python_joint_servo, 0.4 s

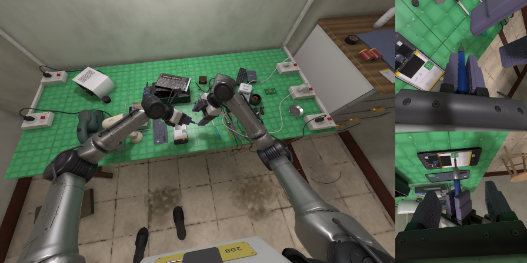R joints 41 17 -33 96 70 -100 130, 519 -63 143, -10 57 -82, -98 -17 0, 67. L joints 58 28 -69 96 84 -61 10, 521 -3 123, 0 -66 -75, -72 -51 46, 13. Torso joints 261. Camera 218 -9 666, 40 -6 -92, -15 -99 0
right.servo_j([0.710, 0.304, -0.568, 1.683, 1.216, -1.744, 2.271])
right.gripper.move(0.067)
left.servo_j([1.013, 0.481, -1.198, 1.668, 1.472, -1.071, 0.174])
left.gripper.move(0.013)
torso.move(0.261)

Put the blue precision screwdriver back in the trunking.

right.servo_j([0.710, 0.304, -0.568, 1.681, 1.217, -1.744, 2.270])
right.gripper.move(0.061)
left.servo_j([0.869, 0.522, -1.099, 1.764, 1.402, -0.889, 0.930])
left.gripper.move(0.008)
